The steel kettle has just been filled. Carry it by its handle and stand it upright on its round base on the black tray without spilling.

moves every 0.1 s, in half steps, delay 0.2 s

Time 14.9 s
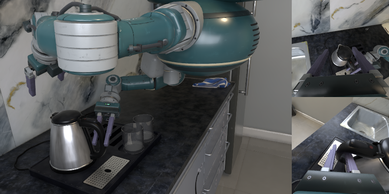C521 R461604414486556418401490510025e524564470 L428554416463571560568476569080e480515333

hold
R496504502500500500521
hold
hold
hold
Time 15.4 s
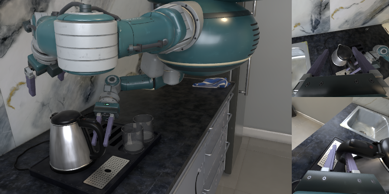C521 R460604414487555418401491510025e523563470 L428554416463571560568476569080e480515333

hold
hold
hold
hold
hold
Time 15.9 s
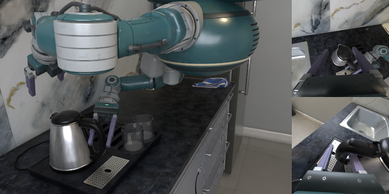C521 R460604414485556418401489510046e523563470 L428554416463571560568476569080e480515333

hold
hold
hold
R502500501
R502498508
